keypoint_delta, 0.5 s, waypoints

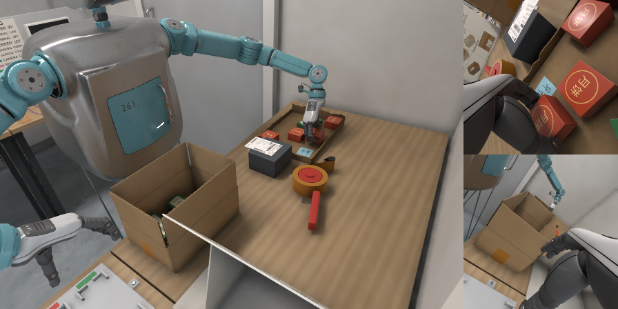R -302 440 332, 11 98 15, 67 -19 72, 96, tips 15 -12 123, 21 106 124, 4 106 125. L 288 597 968, 31 95 0, 55 -18 82, 54, tips 15 -11 124, 21 -80 125, 4 -80 125. Base. Camera 645, -4 57 82, 100 6 0

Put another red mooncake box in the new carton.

R500500500t500500500i500500500m500500500 L430424404499467563540493586t501484498i500511499m500507499 B500500500
